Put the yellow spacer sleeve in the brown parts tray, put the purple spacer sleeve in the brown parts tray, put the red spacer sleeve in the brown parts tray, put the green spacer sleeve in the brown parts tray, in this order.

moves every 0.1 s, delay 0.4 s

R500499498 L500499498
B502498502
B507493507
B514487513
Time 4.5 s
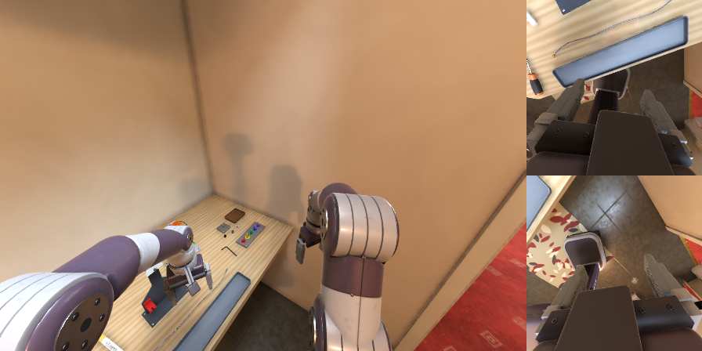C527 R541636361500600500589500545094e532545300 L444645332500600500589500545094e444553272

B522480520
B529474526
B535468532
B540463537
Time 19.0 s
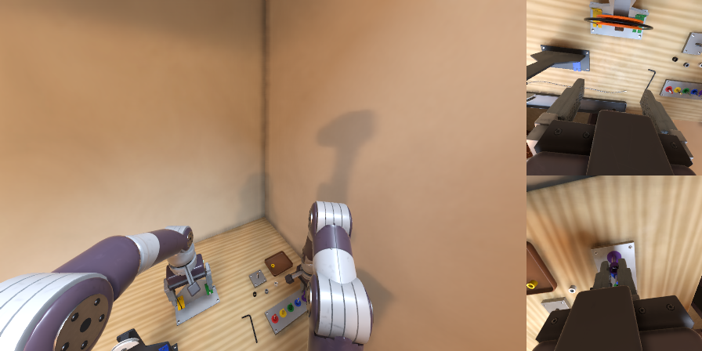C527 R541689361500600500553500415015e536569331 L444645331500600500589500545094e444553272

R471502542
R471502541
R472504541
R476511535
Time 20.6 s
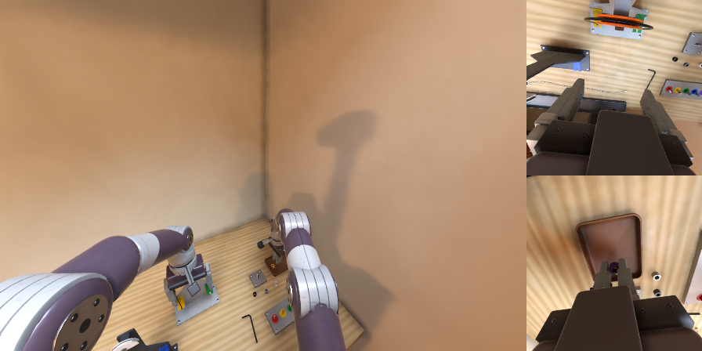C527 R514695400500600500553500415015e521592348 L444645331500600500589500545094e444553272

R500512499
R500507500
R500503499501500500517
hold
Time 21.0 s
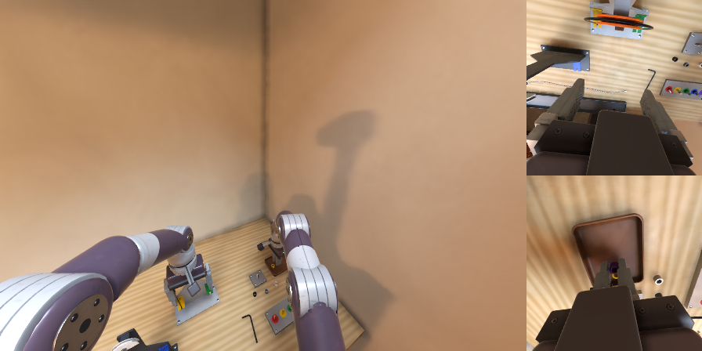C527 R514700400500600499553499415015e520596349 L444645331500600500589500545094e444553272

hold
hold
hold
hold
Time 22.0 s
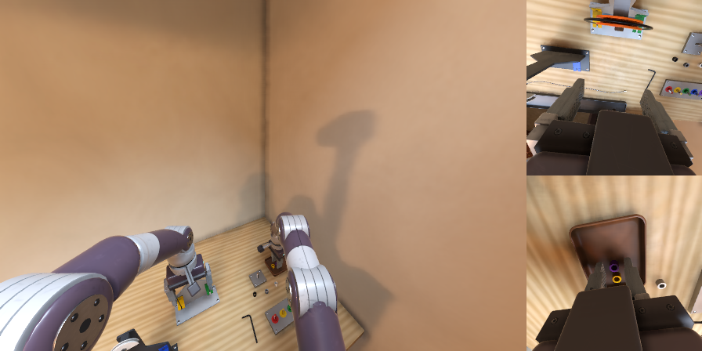C527 R514698400500600500553500415032e520594348 L444645331500600500589500545094e444553271

R495493448
R495497447e495475482 Le500501501
R494499446
R494500446
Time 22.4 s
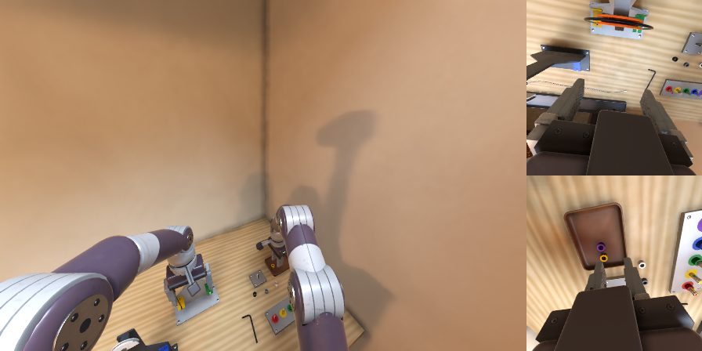C527 R513687388500600501553501415032e520579340 L444645331500600500589500545094e444553272

R495500446
R495499447
R496501451
R496504458
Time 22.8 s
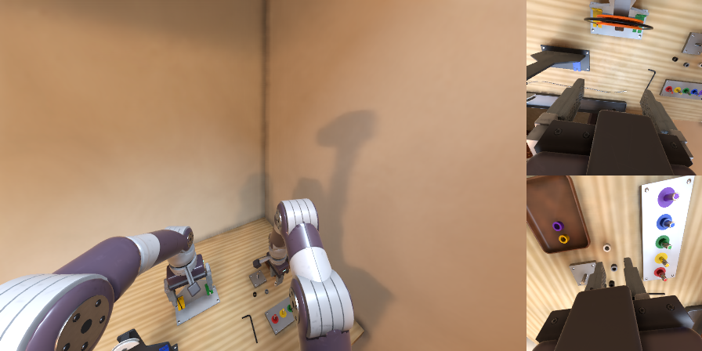C527 R511687366500600501553501415032e518569331 L444645331500600500589500545094e444553272

R497507469
R498508481
R499506490
hold
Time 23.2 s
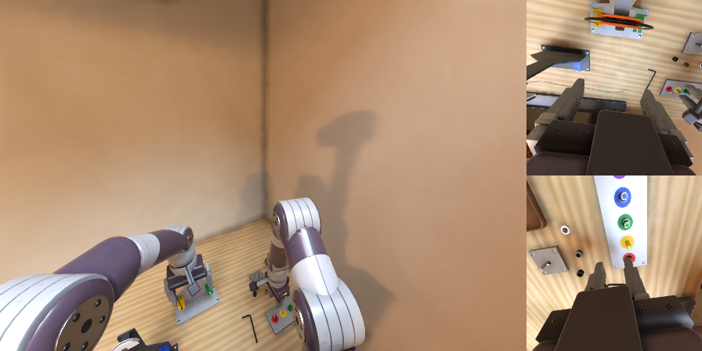C527 R510688344500600501553501415032e515564324 L444645332500600500589500545094e444553272

hold
hold
R500509499
R500519499
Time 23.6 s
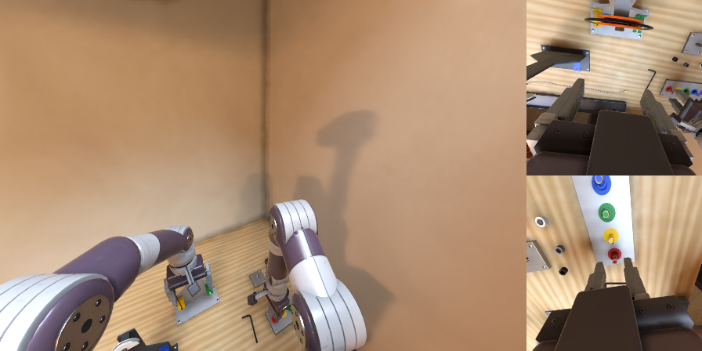C527 R509691341500600500553500415032e514566324 L444645332500600500589500545094e444553272

R500522500
R500518500
R500512499
R500506499
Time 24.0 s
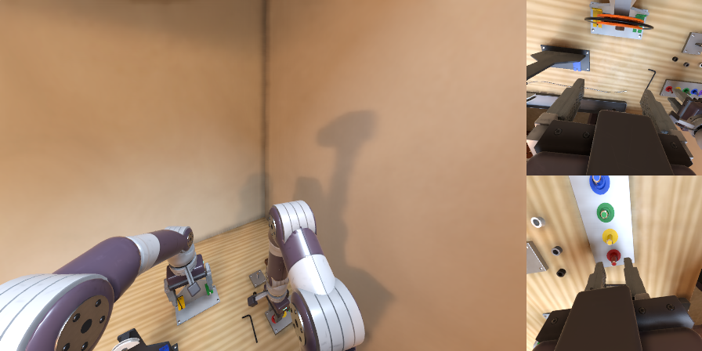C527 R509695341500600500553500415032e513569327 L444645332500600500589500545094e444553272

R500502498
hold
hold
R500499499500500500478
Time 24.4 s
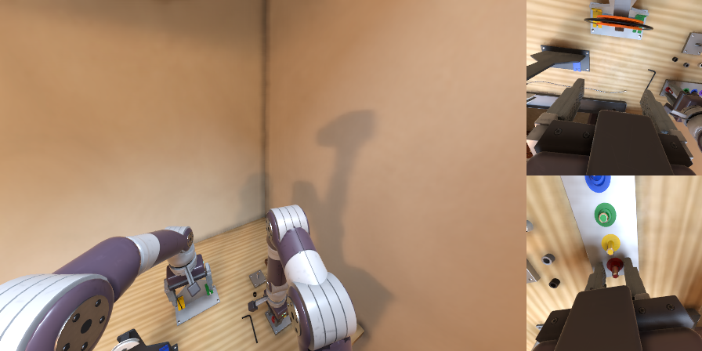C527 R509701341500600500553500415032e512574331 L444645331500600500589500545094e444553272

hold
hold
hold
hold
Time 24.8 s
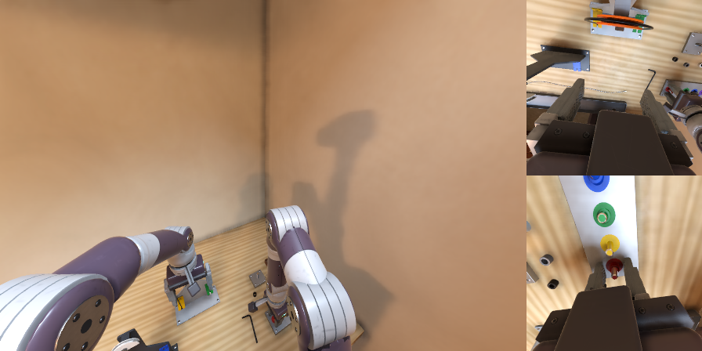C527 R509701341500600500553500415015e512575331 L444645332500600500589500545094e444553272

hold
R500493499
R500485499
R500475499
R500468502
R503469517
R506476534
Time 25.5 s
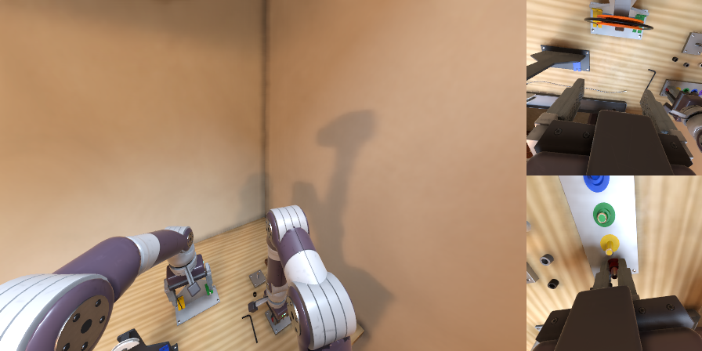C527 R509699341500600500553500415015e513572329 L444645331500600500589500545094e444553272

R508487546
R509497551
R509501552
R509501553
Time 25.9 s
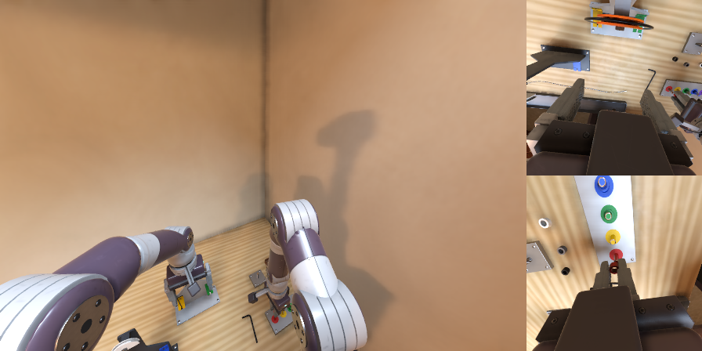C527 R510687346500600500553500415015e517564325 L444645332500600500589500545094e444553273

R509501552
R509501552
R509502552
R508504551
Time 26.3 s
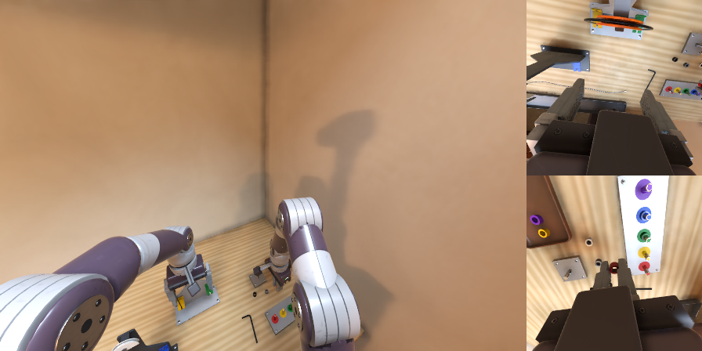C527 R514686370500600499553499415015e520570333 L444645331500600500589500545094e444553272

R507510544
R506517535
R503520520
R501518508
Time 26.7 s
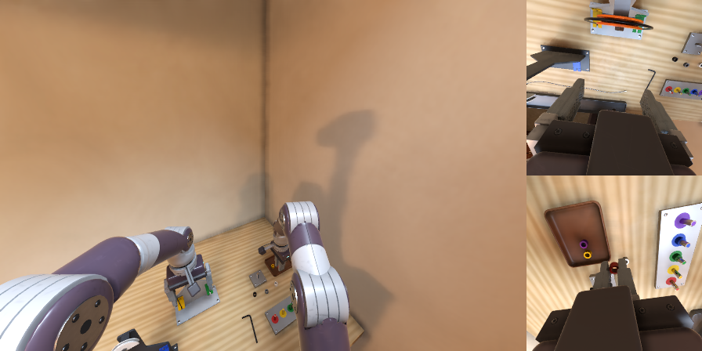C527 R517686390500600499553499415015e522582343 L444645331500600500589500545094e444553272

R500510501
R499503499
hold
hold
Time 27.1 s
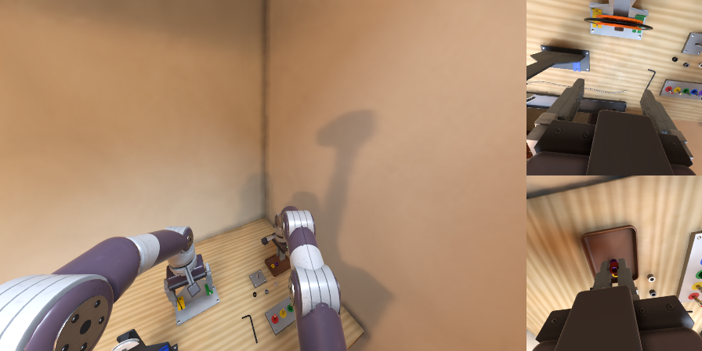C527 R519694403500600499553499415015e523593349 L444645331500600500589500545094e444553271

R500507499
R500514499
R500515499
R500512499
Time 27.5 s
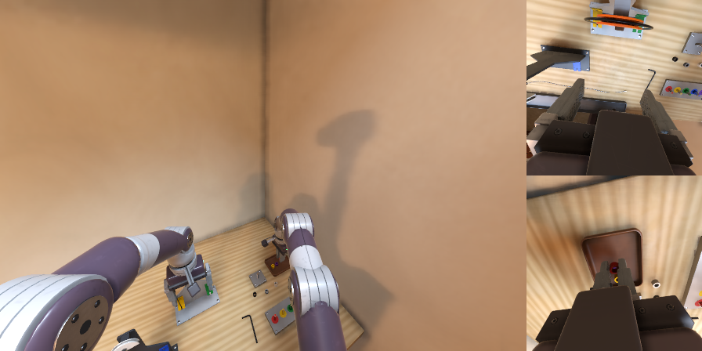C527 R519696403500600500553500415015e523594349 L444645331500600500589500545094e444553272

R500508498
R499503498500500500517
R499500499
hold
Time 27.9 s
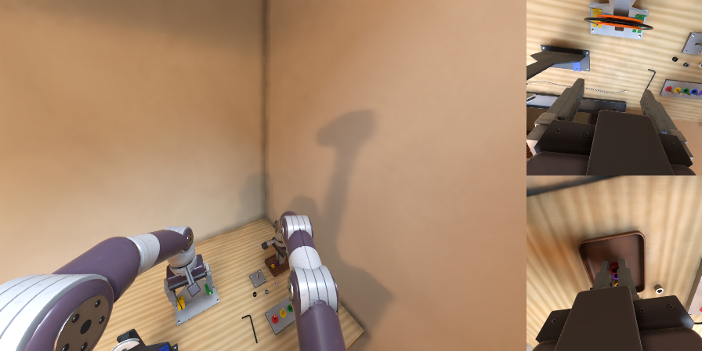C527 R519702403500600500553500415015e523599351 L444645331500600500589500545094e444553271

hold
hold
hold
R500487498
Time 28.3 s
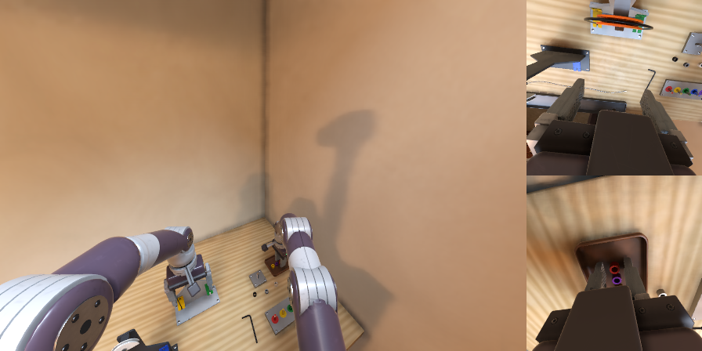C527 R519703403500600499553500415032e523600351 L444645331500600500589500545094e444553272

R500475497
R501465489
R502463478
R503473462
R505486450
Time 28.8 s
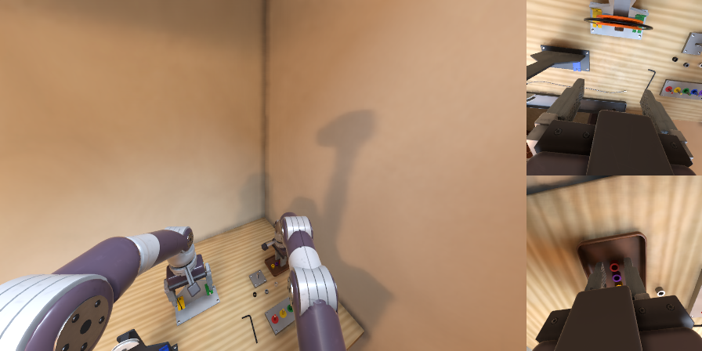C527 R519698403500600500553500415032e523596350 L444645331500600500589500545094e444553271

R506495444
R506498443
R505499443
R505499443
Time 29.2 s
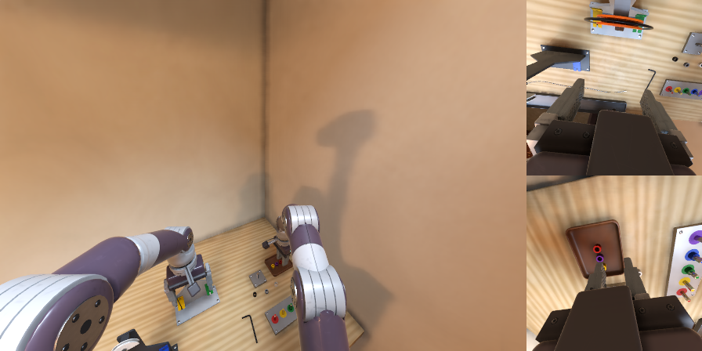C527 R521687386500600501553501415032e524579341 L444645331500600500589500545094e444553272

R505501448
R504503454
R503506467
R502509479e501501504 Le500501500
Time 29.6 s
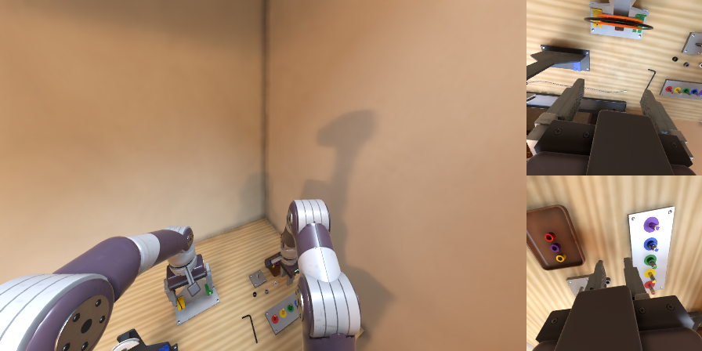C527 R524687365500600500553500415032e526569331 L444645331500600500589500545094e444553272

R501506490
hold
hold
hold
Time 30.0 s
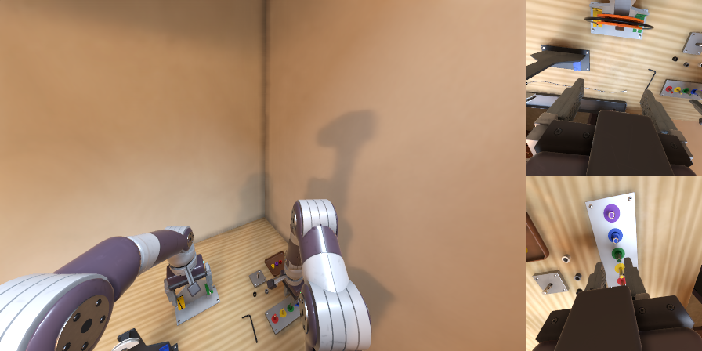C527 R525690351500600500553500415032e527567329 L444645332500600500589500545094e444553272

R500509499
R500519499
R500522499
R500518499
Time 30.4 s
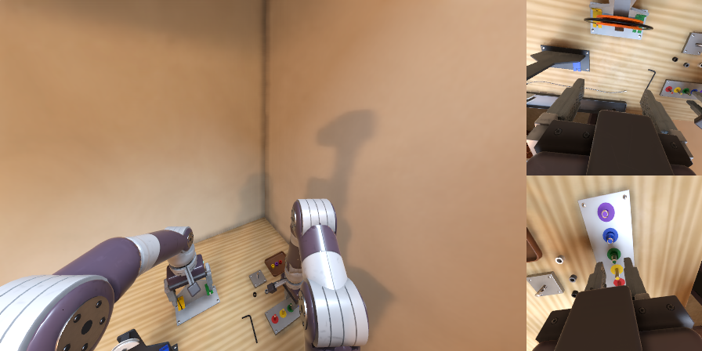C527 R526691350500600500553500415032e527567329 L444646332500600500589500545094e444553272

R500512498
R500506499
hold
hold
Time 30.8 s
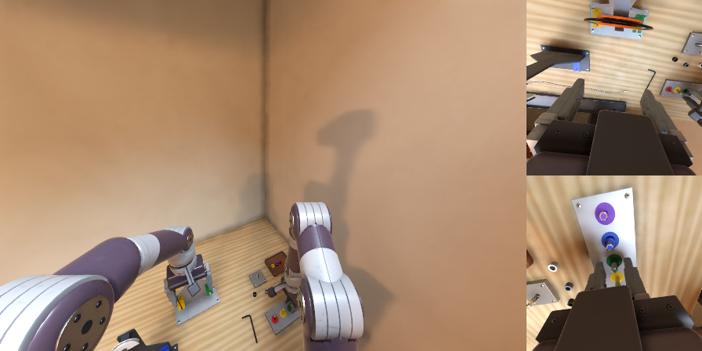C527 R526699350500600499553499415032e526574334 L444646331500600500589500545094e444553272

R499499499501500500478
hold
hold
hold
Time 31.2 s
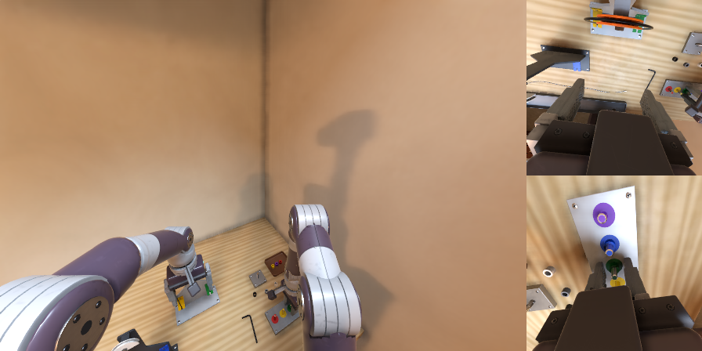C527 R526701351500600499553500415032e526576336 L444645332500600500589500545094e444553272

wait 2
R500492499
R500484499
R500473499
R500466502
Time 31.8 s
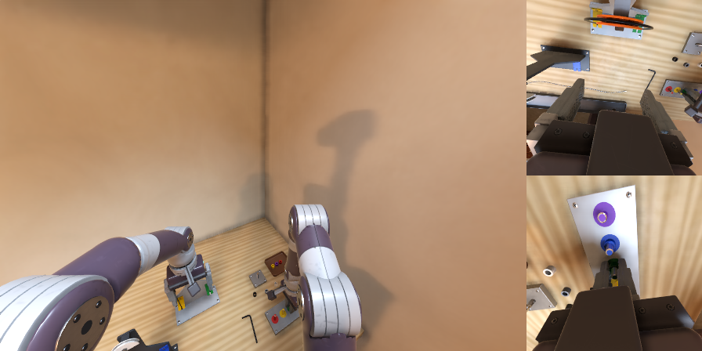C527 R526701350500600500553500415015e526576335 L444646332500600500589500545094e444553272

R499469519
R499478538
R499489551
R499498555
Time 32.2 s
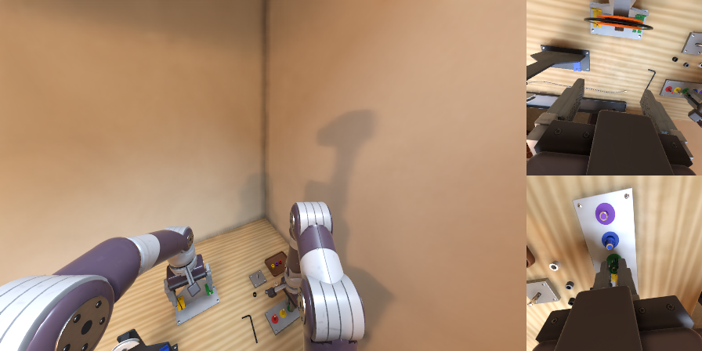C527 R526693351500600501553501415015e527567329 L444646331500600500589500545094e444553272

R499501557
R499501556
R499501556
R498503554
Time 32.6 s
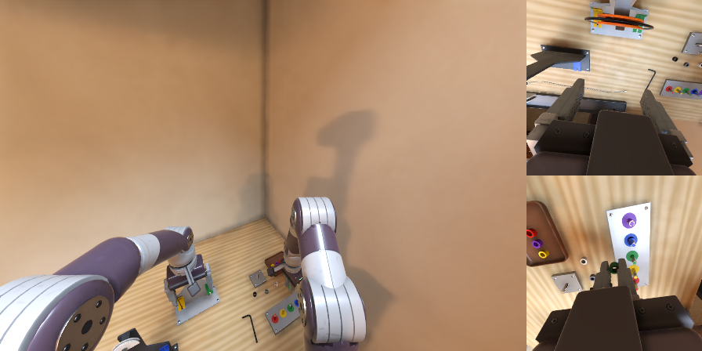C527 R525685368500600499553499415015e527569333 L444646332500600500589500545094e444553272

R498510548
R499518538
R500521522
R500519509
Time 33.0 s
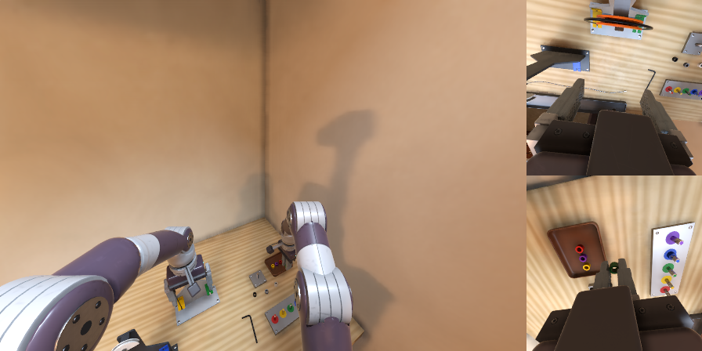C527 R524686392500600499553499415015e526582344 L444645331500600500589500545094e444553272

R499510502
hold
hold
hold
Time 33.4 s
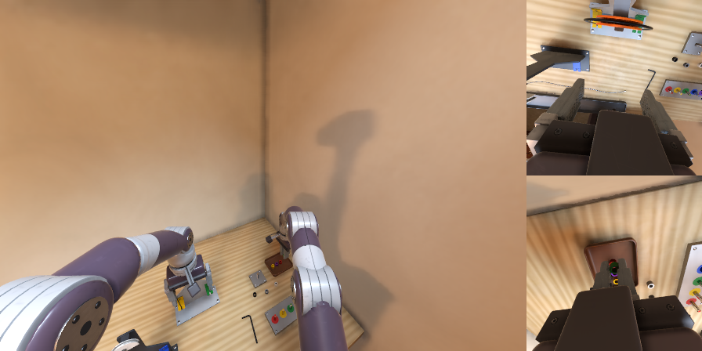C527 R524694405500600499553499415015e526595350 L444646331500600500589500545094e444553271

R500507499
R500515499
R500516499
R500513499
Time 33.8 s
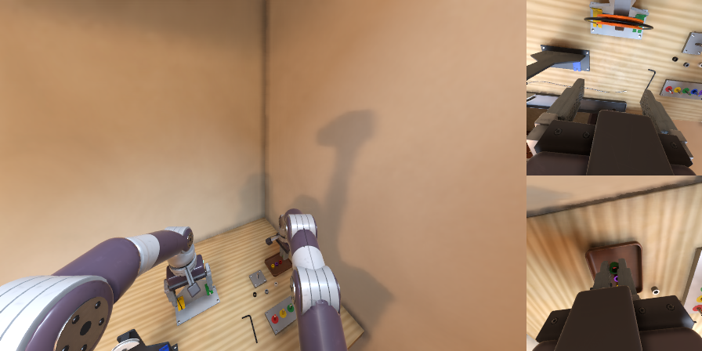C527 R524695406500600500553500415015e526596350 L444645331500600500589500545094e444553272

R500507499
R499503498500500500517
hold
hold
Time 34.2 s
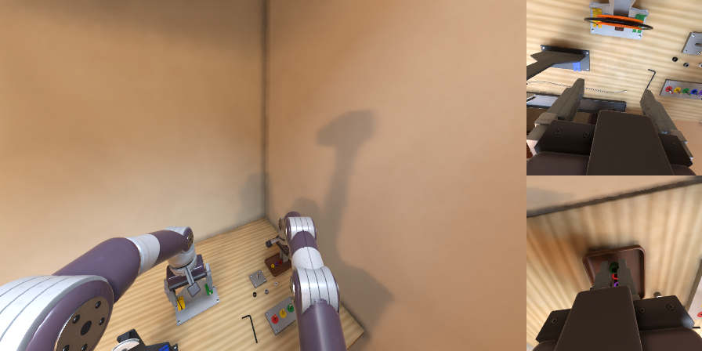C527 R524701406500600500553500415015e526601352 L444646331500600500589500545094e444553271

R500499499
hold
hold
hold
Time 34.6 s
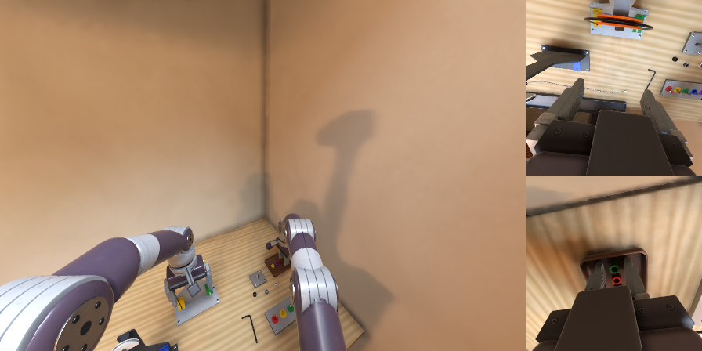C527 R524703406500600500553500415032e526602352 L444645331500600500589500545094e444553271

R500487499
R500475498500500499528
R499464495
R497458490500500500540
R496457481500500500534
R495461474
R495469474
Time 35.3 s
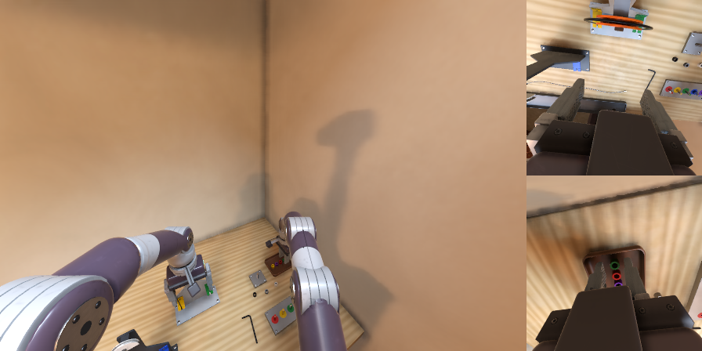C527 R524697405501600500553500415058e526595350 L444646331500600500589500545094e444553271

R495478479
R497488488
R499495495
hold
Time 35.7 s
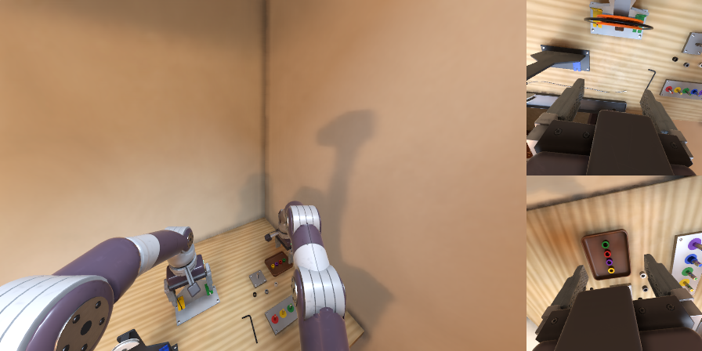C527 R523680398500600501553501415094e525578342 L444645331500600500589500545094e444553272

hold
hold
hold
hold
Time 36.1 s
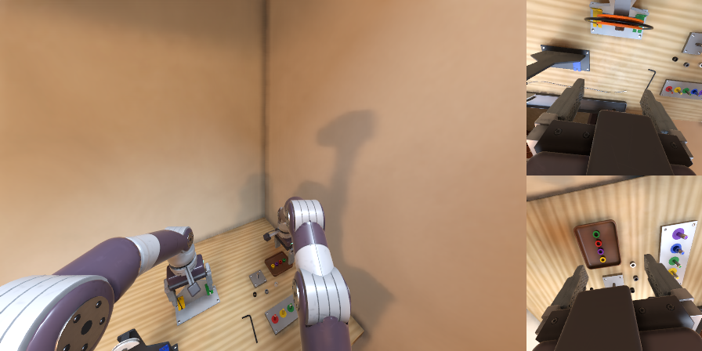C527 R522676394501600500553500415094e525575339 L444646331500600500589500545094e444553272

hold
hold
hold
hold
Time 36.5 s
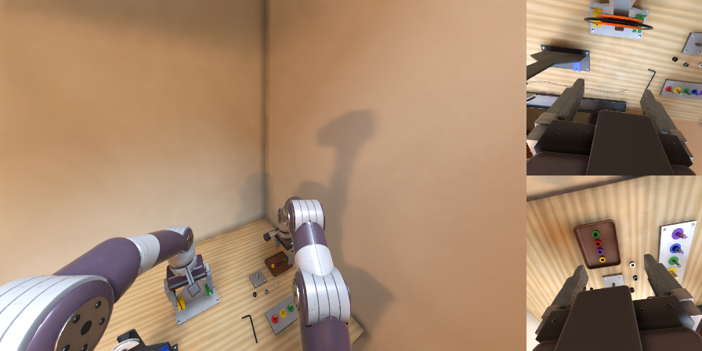C527 R522676394501600500553500415094e525575339 L444645331500600500589500545094e444553272

hold
hold
hold
hold
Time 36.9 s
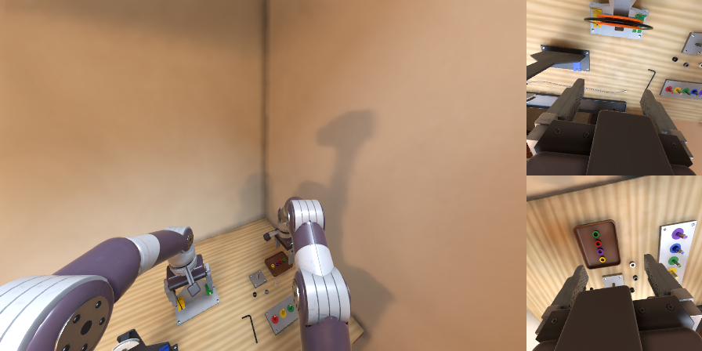C527 R522676394501600500553500415094e525575339 L444646331500600500589500545094e444553272

done
